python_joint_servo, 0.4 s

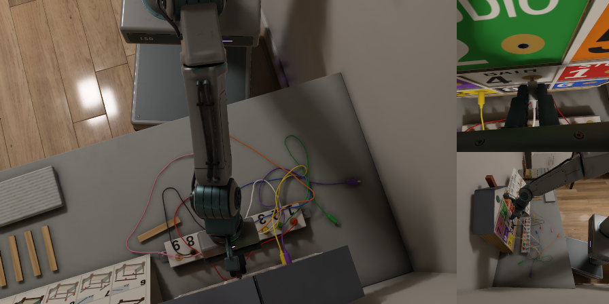R joints -23 37 -14 86 25 25 -23, 735 178 209, 54 18 -82, 32 -95 0, 11. Torso joints 488. Camera 726 166 1309, -21 -1 -98, -3 100 -1
arm.servo_j([-0.403, 0.639, -0.239, 1.495, 0.436, 0.445, -0.410])
arm.gripper.move(0.011)
torso.move(0.488)

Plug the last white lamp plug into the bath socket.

arm.servo_j([-0.404, 0.691, -0.247, 1.407, 0.432, 0.477, -0.389])
arm.gripper.move(0.000)
